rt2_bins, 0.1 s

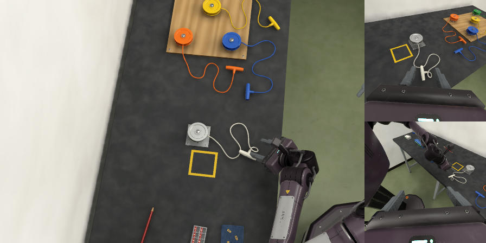R 320 -57 317, -11 77 -63, 99 17 2, 110. L 480 239 118, 74 15 -65, 22 -98 2, 48. Camera 53 776 1854, 35 -21 -91, -61 -79 -5

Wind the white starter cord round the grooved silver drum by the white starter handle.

0 128 128 128 128 128 128 0 129 127 120 128 127 130 144
